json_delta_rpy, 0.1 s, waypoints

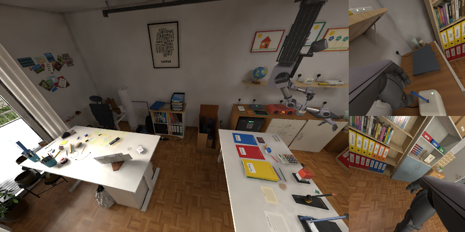R 626 -23 219, 0 0 -100, 100 0 0, 96, tips 15 -12 123, 26 105 124, 5 106 125, -16 106 122, -40 102 103. L 434 703 232, 0 0 -100, -53 -85 0, 24, tips 15 -27 124, 22 -66 125, 5 -66 126, -11 -40 66, -27 -38 60. Base. Camera 143 -2033 1220, -61 56 -57, 70 71 -6

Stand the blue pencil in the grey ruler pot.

{"right": {"position": {"x": 0.0, "y": 0.2, "z": -0.1}}, "left": {"position": {"x": 0.2, "y": -0.5, "z": -26.3}, "rotation": {"roll": 0.2, "pitch": 0.0, "yaw": -0.2}, "thumb": {"thumb_x": 0.1, "thumb_y": -0.8, "thumb_z": -0.2}, "index": {"index_x": -0.2, "index_y": 0.1, "index_z": 0.7}, "middle": {"middle_x": 0.0, "middle_y": 0.1, "middle_z": 0.0}, "ring": {"ring_x": 0.0, "ring_y": -0.7, "ring_z": 0.1}, "little": {"little_x": 0.0, "little_y": -0.7, "little_z": -0.5}}, "base": {"forward": 0.0, "left": 0.1, "turn_left": 0.0}}
